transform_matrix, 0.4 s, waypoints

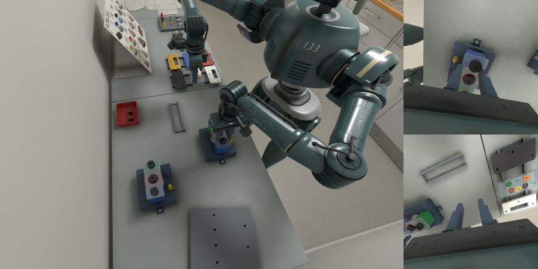R 345 -228 157, 0 0 -100, -48 -88 0, 32. L 401 50 111, 1 0 -100, 96 -28 1, 35. Base. Camera 713 322 711, -35 -44 -83, -82 56 4
right matrix: 0.878 -0.478 0.002 0.345 -0.478 -0.878 0.004 -0.228 0.000 -0.004 -1.000 0.157; gripper: 0.032
left matrix: 0.280 0.960 0.006 0.401 0.960 -0.280 0.002 0.050 0.004 0.005 -1.000 0.111; gripper: 0.035
base: 0.000 0.000 0.000

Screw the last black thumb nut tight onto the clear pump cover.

left matrix: 0.096 0.995 0.002 0.373 0.995 -0.096 0.004 0.065 0.004 0.002 -1.000 0.111; gripper: 0.034
